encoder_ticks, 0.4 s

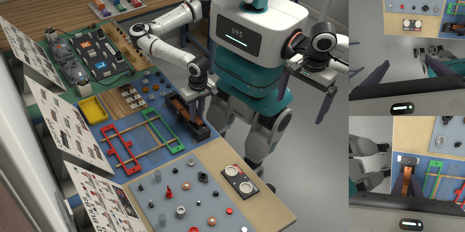R joints 80 17 -89 114 -99 93 20, 332 -12 904, 0 -1 -100, 97 -22 1, 23. L joints 169 82 -126 131 -52 115 -126, 241 340 1142, 0 0 -100, 0 -100 0, 128. Torso joints 381. Base. Camera 1039 650 1908, -46 -52 -72, -73 68 -2
2960,2237,1037,3344,917,3104,2275,23,3976,2979,618,3536,1451,3359,617,128,381,0,0,2048

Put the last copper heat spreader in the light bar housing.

2952,2237,1024,3338,905,3088,2263,14,3976,2980,618,3536,1452,3359,617,128,381,0,0,2048
